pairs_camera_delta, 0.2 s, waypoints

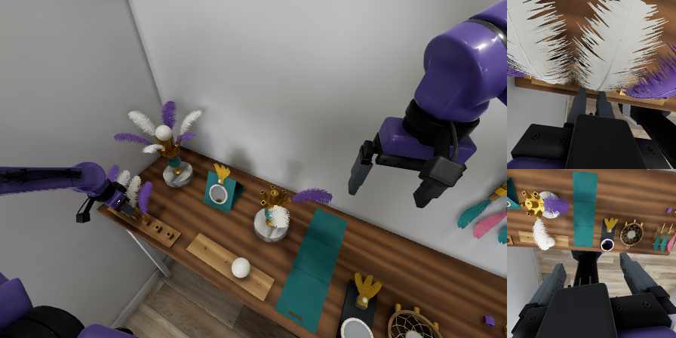R 220 36 368, 0 68 73, 97 18 -17, 94. L -438 141 775, 8 57 82, 88 35 -33, 20. Base. Camera 740, 0 -69 -73

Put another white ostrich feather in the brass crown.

R: position x=+0 y=+0 z=+0 | L: position x=+2 y=+13 z=+18 rotation rx=+0.1 ry=+0.0 rz=+0.0 | base forward=+0 left=+0 turn_left=+0.0
